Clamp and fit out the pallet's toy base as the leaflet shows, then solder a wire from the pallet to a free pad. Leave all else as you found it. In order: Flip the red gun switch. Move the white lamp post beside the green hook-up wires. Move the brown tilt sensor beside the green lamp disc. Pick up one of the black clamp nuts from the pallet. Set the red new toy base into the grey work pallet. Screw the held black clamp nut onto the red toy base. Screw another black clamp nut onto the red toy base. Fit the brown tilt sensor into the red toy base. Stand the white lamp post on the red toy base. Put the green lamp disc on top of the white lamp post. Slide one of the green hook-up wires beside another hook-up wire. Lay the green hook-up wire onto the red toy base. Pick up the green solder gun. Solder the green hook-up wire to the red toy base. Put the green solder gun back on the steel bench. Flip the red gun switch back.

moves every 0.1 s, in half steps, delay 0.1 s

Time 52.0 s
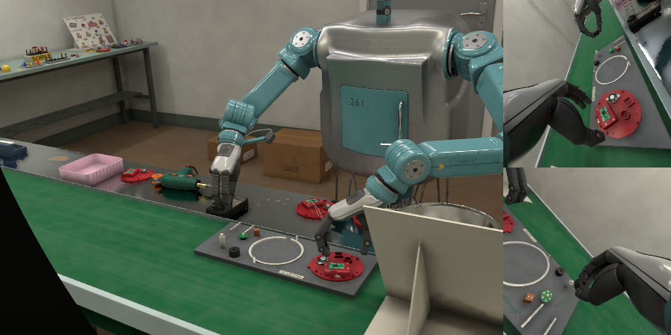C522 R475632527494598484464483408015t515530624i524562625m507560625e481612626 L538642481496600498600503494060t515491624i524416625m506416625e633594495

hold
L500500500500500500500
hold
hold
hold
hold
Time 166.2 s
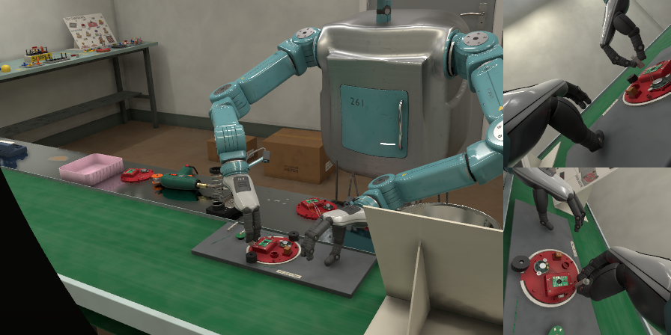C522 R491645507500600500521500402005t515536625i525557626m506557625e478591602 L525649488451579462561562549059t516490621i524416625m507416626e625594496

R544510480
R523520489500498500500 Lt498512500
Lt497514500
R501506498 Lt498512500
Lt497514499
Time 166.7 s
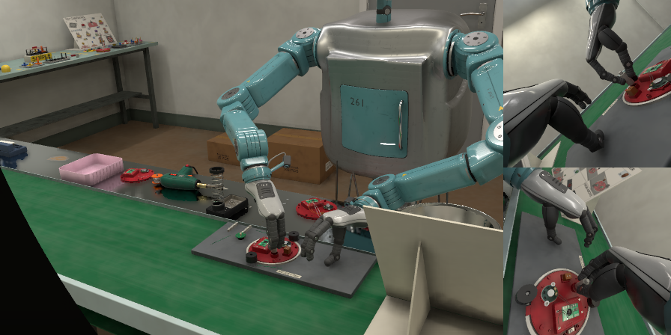C522 R502647503500600500524500403005t515536625i525557626m506557625e483593596 L525649488451579462561562550058t516490621i524416625m507416626e625594496

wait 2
Lt498512500
Lt497515500
Lt498512500
Lt497514500
Rt502510497i498494498
hold
R498502499
R498506499498500499500
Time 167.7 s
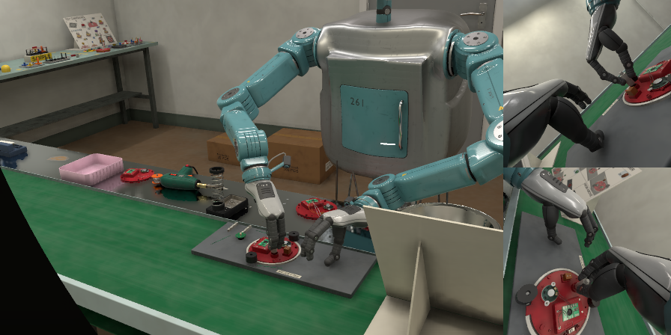C522 R502647503500600500524500403005t515536625i524557626m506557625e483593596 L525649488451579462561562549059t516490621i524416625m507416626e625594496

R500508500 Lt498513499
R500508500
R501508498
R501508498t502511496i498493497 Lt498514500
hold
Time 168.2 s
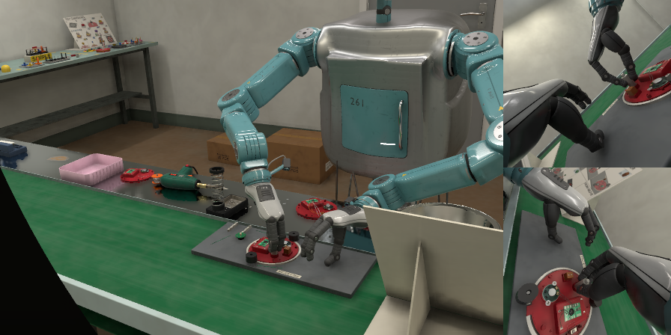C522 R502649503500600499524499403005t515536625i524557626m506557625e483594597 L525650488451579462561562550058t516490621i524416625m507416626e625594496

hold
hold
Rt502512497
Rt502512496
Rm500496498
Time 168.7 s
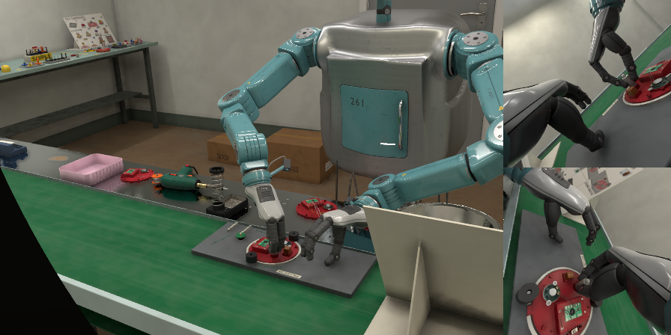C522 R502649503500600499524499403005t515536624i523557625m506556625e483594597 L525649488451579462561562549059t516490621i524416625m507416626e625594496

R498504499i499492497
R498506499 Lt497513499
R498510499
R498510499
R498510499
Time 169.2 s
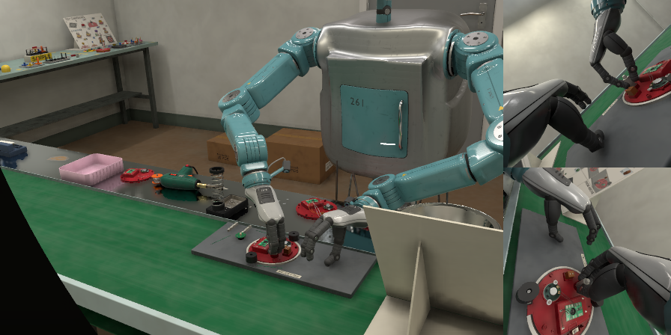C522 R502650503501600499524499403005t515536624i524557625m506556625e483595597 L525649488451579462561562549059t516490621i524416625m507416626e625594496

Lt497514500
hold
hold
R498504499
R498502499
R498502499
R498500499 Lt498513499
hold
hold
R500498500 Lt498514500
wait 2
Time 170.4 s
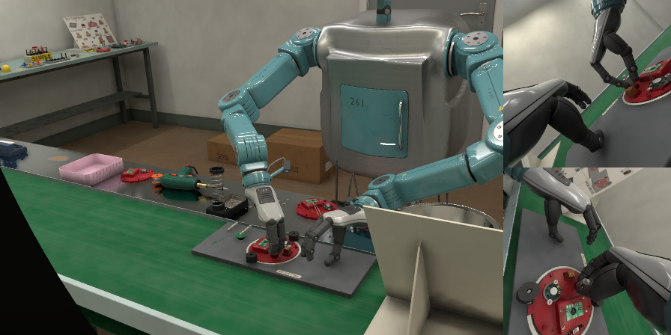C522 R502650503500600499524499403005t515536624i524557625m507557625e483595597 L525649488451579462561562549059t516490621i524416625m507416626e625594496

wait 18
Lt497513499
hold
hold
hold
Rt501509497i498495498m500497499 Lt497514500
Rt500503500i500498500m500499500
Rt500499500i500501500m500501500
Rt500499500i500501500m500501500
Rt500498499i500502499m500502499
Rt500498500i500502500m500503500
Rt500494500i500506500m500507500
hold
hold
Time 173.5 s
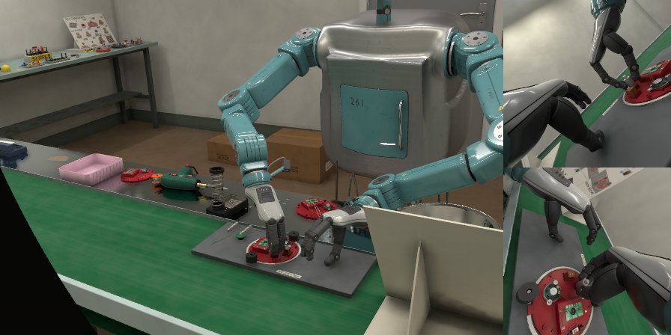C522 R502650503500600499524499403013t515532624i524561625m507561625e483595597 L525649488451579462561562550059t516490621i524416625m507416626e625594496

hold
R498496499
R496472502
R488454511
R465464536500496500500
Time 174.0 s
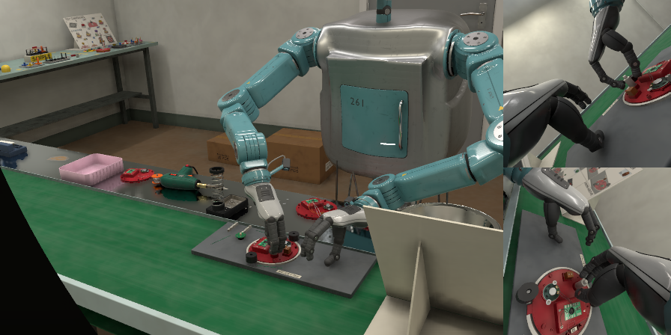C522 R501647503500600499524499403021t515529624i524565625m507565625e482594597 L525649488451579462561562550059t516490621i524416625m507416626e625594496

R445486563500494500500e453488563 Lt498513499
R434500575500492500500i499501500
R434504572503492500500
R440506565503494500500 Lt498514500
R450504554501494498500
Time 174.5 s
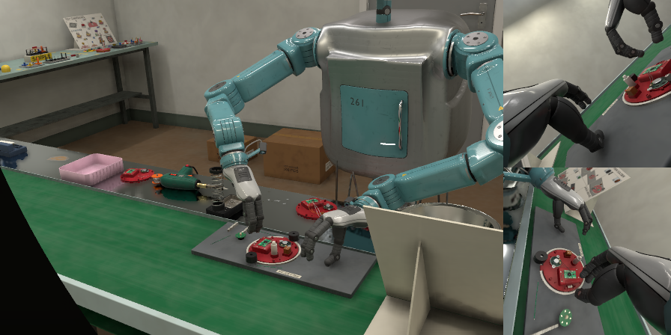C522 R488643519500600499529499404022t515528624i524565625m507565625e472591612 L525649488451579462561562549059t516490621i524416625m507416626e625594496

R463504542
R473502527502498501500
R487502515502498501500
R496502505
hold
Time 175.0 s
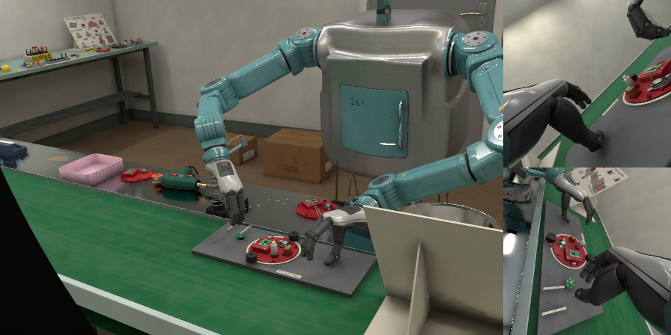C522 R479643529500600499533500406022t515528624i523566625m507565625e468590622 L525649488451579462561562549059t516490621i524416625m507416626e625594496

hold
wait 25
Rt500495500i500504500m500505500
Rt500493500i500507500m500507500
hold
hold
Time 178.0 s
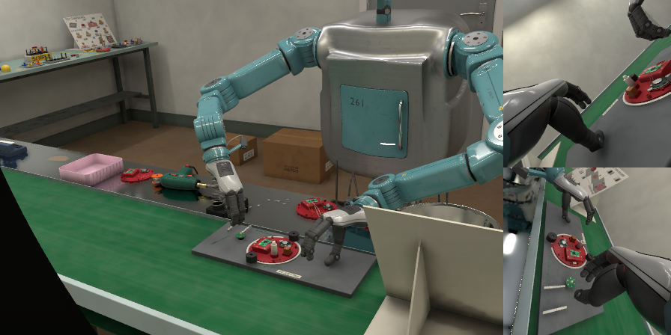C522 R479643529500600500533500406029t515525624i523569625m507569625e468590622 L525649488451579462561562549059t516490621i524416625m507416626e625594496

hold
hold
R503508497
R512526492
R518540489
R515542489
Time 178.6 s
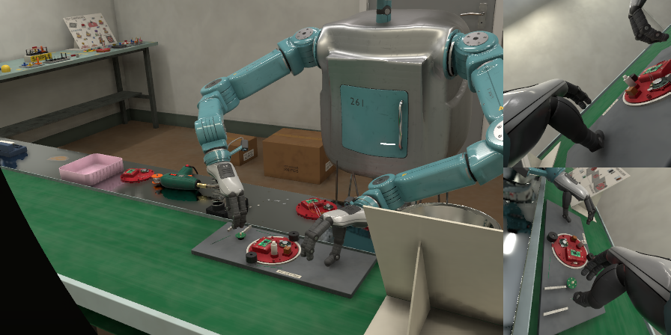C522 R480646528500600500533500406036t515522624i523573625m507572625e469592621 L525649488451579462561562549059t516490621i524416625m507416626e625594496

R508538494
R504530498
R501520498
hold
hold
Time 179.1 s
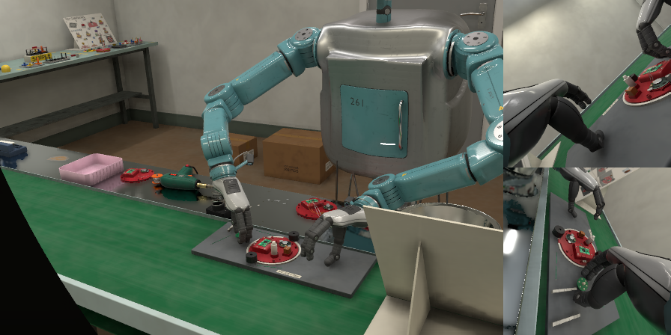C522 R482654527500600500533500406036t515521624i523572625m507572625e471596619 L525649488451579462561562549059t516490621i524416625m507416626e625594496

hold
Ri501500500
Rt501500500
Rt500504500i500497500m500497500
Rt500505500i500496500m500495500
Ri500495500
Rt500506500i500495500m500495500
Rt500506500i500495500m500495500
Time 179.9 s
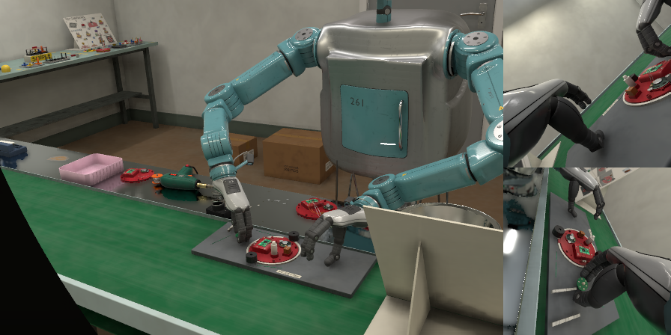C522 R482654527500600500533500405031t515522625i524568625m507568625e471595619 L525649488451579462561562549059t516490621i524416625m507416626e625594496

Rt500507499i500495500m500495500
Rt500508499i500495500m500495500
Rt500508499i500495500m500495500
Ri500495500m500495500
Rt500509499i500495500m500495500
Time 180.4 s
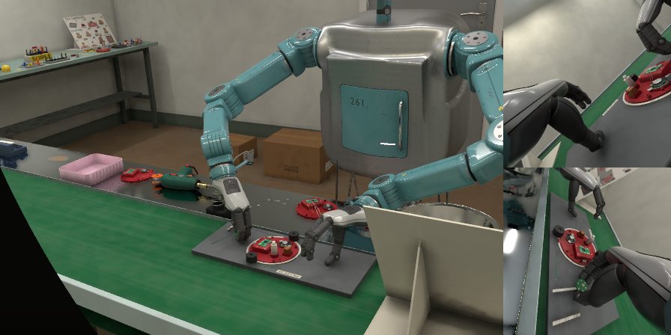C522 R482654527499600500533501405023t515523625i524561625m507560625e471595619 L525649488451579462561562549059t516490621i524416625m507416626e625594496

Rt500504499i500495500m500499500
Rt500508498i499498499m500499499
R500508500t501510498m499498499
R501502498
R508482488m500498499e495486493
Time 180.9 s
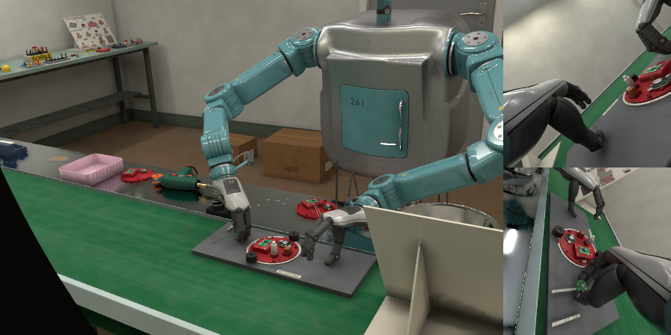C522 R482654527500600500533500405020t515524625i524559625m506559625e471595619 L525649488451579462561562549059t516490621i524416625m507416626e625594496

R521462473500502500500i500497499
R537454452500506500500 Lt498513499
R551460436500508500500
R556462427500508500500
R555464428500508500500t500507499i499496499m499496498 Lt497514500
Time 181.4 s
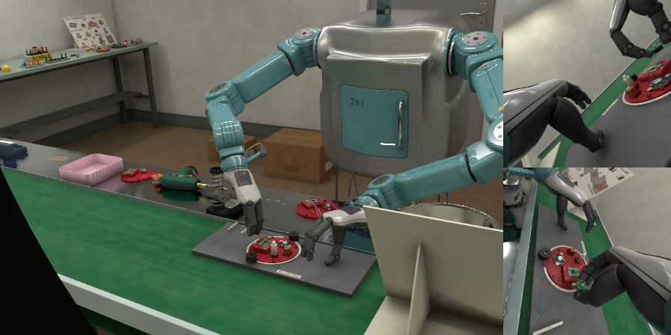C522 R491644516500600500529500404019t515525625i524560626m507560626e473592611 L525649488451579462561562549059t516490621i524416625m507416626e625594496

R548470439500506500500
R539480452498504499500
R525498469
R513512482500502500500 Lt498513499
R504512493
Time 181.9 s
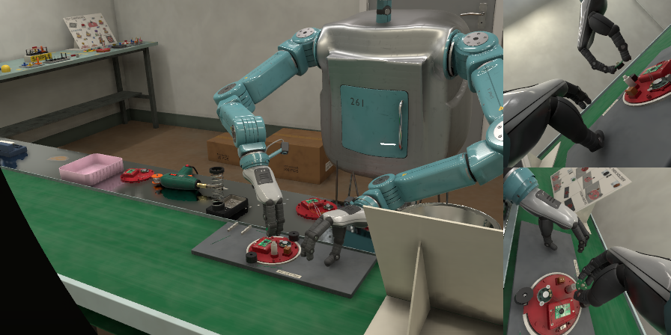C522 R501639503500600500525500403019t515525625i524560626m506559625e480590597 L525649488451579462561562549059t516490621i524416625m507416626e625594496

hold
hold
Lt498514500
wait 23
Ri499496498m501497499
hold
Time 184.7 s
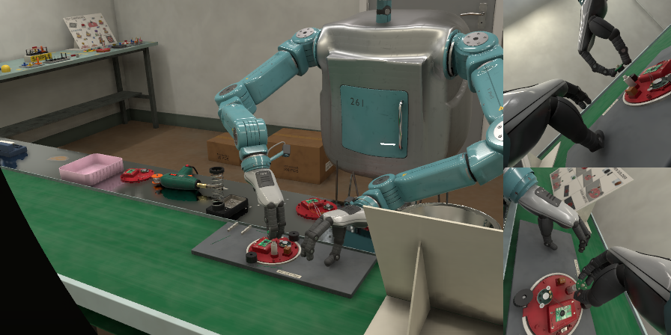C522 R502640503500600500524500403019t515525625i524560626m506559625e481591596 L525649488451579462561562549059t516490621i524416625m507416626e625594496

hold
hold
hold
hold
hold
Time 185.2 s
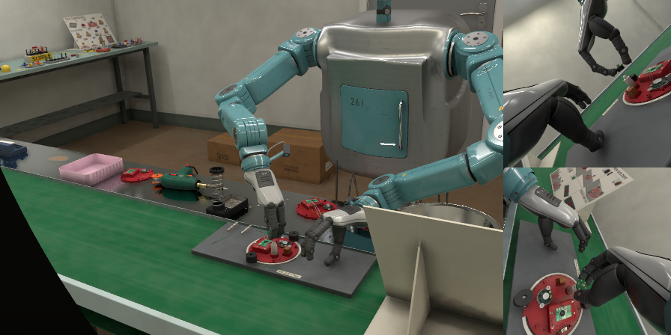C522 R502640503500600500524500403019t515525625i524559625m507559625e481591596 L525649488451579462561562549059t516490621i524416625m507416626e625594496

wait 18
R500506497
R501510496
R501512496
R500512494
R501510496
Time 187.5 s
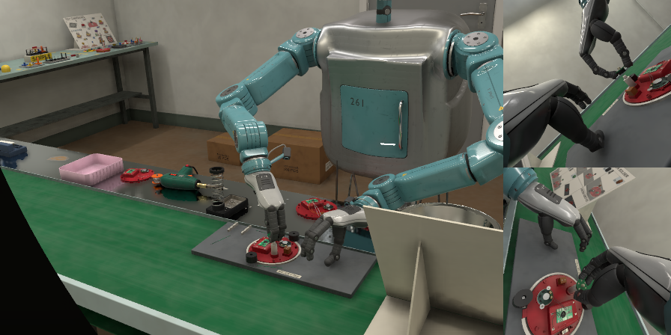C522 R502642502500600500524500403019t515525625i524559625m507559625e482591596 L525649488451579462561562549059t516490621i524416625m507416626e625594496

R503508497
hold
hold
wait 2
Rt502508499i499497500m499497499
hold
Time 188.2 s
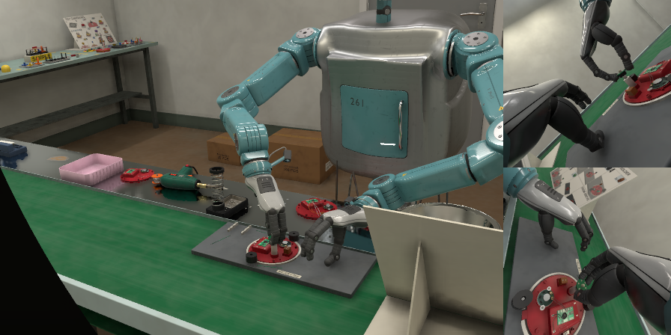C522 R502643502500600500524500403019t515525625i524559625m507559625e483592595 L525649488451579462561562549059t516490621i524416625m507416626e625594496

hold
hold
hold
Rt500507498
hold
hold
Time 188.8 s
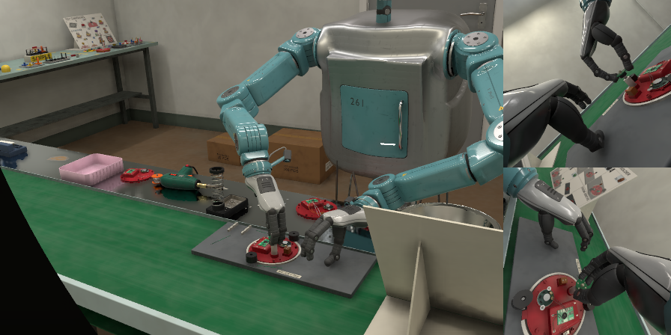C522 R502643502500600500524500403019t516525625i524560626m506559625e482592595 L525649488451579462561562549059t516490621i524416625m507416626e625594496

hold
hold
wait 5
Rt499507499
hold
hold
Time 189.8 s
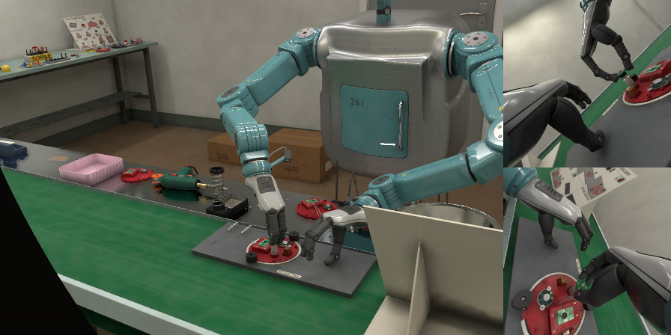C522 R502643502500600500524500403019t515525625i524560626m506559625e482592595 L525649488451579462561562549059t516490621i524416625m507416626e625594496

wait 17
R498502499
hold
hold
R501502498
hold
R500502500
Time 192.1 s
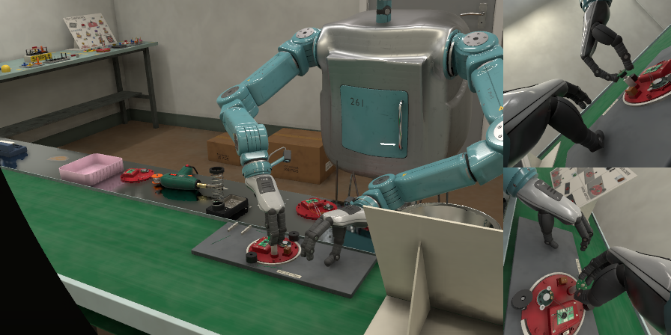C522 R502643502500600500524500403020t514525625i524560626m506559625e483592595 L525649488451579462561562549059t516490621i524416625m507416626e625594496

hold
R497502500
R498502499
R500502497
hold
hold
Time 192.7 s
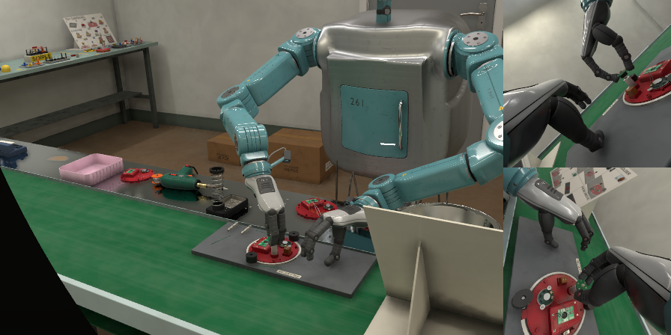C522 R502644502500600500524500403020t514525625i524560626m506559625e483592595 L525649488451579462561562549059t516490621i524416625m507416626e625594496

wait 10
Rt501507498i499495498
hold
hold
hold
hold
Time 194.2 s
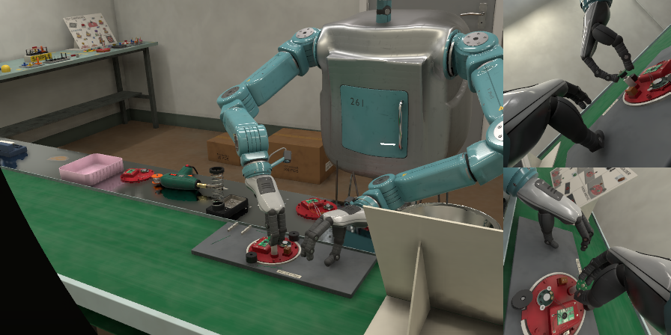C522 R502644502500600500524500403019t514525624i524559625m506559625e483592595 L525649488451579462561562549059t516490621i524416625m507416626e625594496

hold
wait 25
Rt502507499m500496498
hold
hold
hold
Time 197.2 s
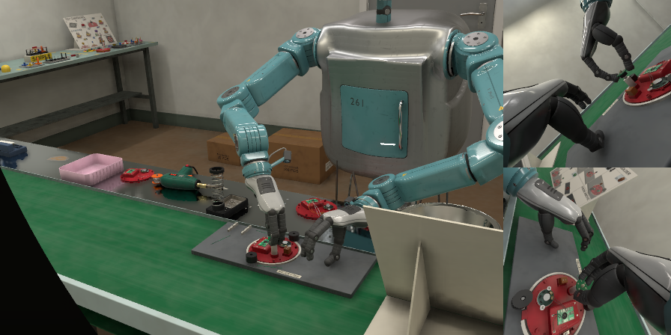C522 R502644502500600500524500403020t515524625i524559625m506558625e483592595 L525649488451579462561562549059t516490621i524416625m507416626e625594496

hold
hold
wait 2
R500504500t500508499i500497499m500497499
R500506500
hold
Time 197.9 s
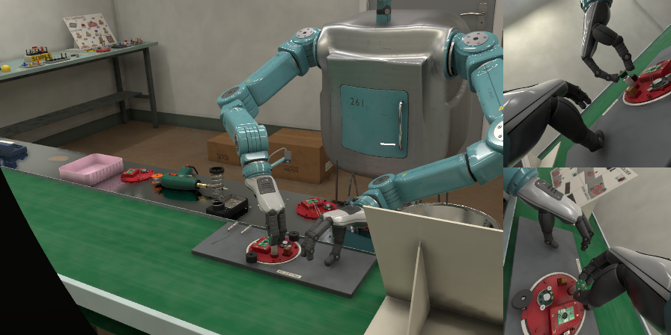C522 R502644502500600500524500403019t515524625i524559625m507558625e483592595 L525649488451579462561562549059t516490621i524416625m507416626e625594496

hold
hold
hold
hold
Rt500507499
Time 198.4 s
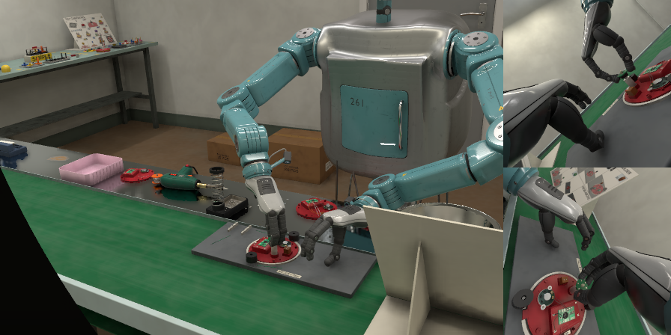C522 R502644502500600500524500403019t515525625i524559625m507559625e483592595 L525649488451579462561562549059t516490621i524416625m507416626e625594496

Rt500503500i500498500m500499500
Rt500499500i500501500m500501500
hold
Rt500498500i500502500m500502500
Rt500498500i500503500m500502500
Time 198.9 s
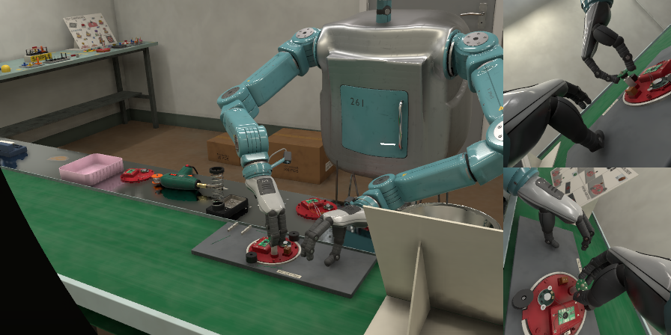C522 R502644502500600500524500403022t515523625i524560625m507560625e483592595 L525649488451579462561562549059t516490621i524416625m507416626e625594496

Rt500496500i500504500m500504500
Rt500496499i500510500m500510500
Rt500499499
Rt500502499m500507500
hold
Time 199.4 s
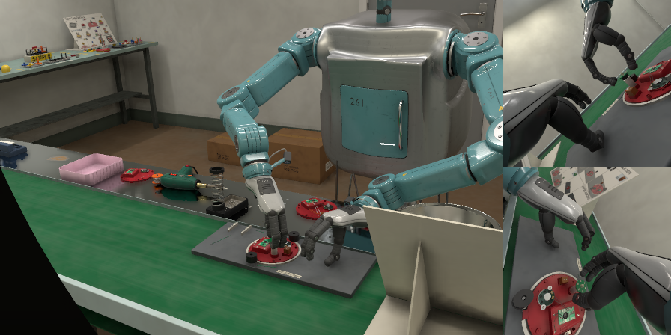C522 R502644502500600500524500403035t515520624i524570625m507570625e483592595 L525649488451579462561562549059t516490621i524416625m507416626e625594496

hold
hold
R500492500
R500480500e492486501
R500476497496500499500i499500500e490488505
R501482493489500498500e491498511
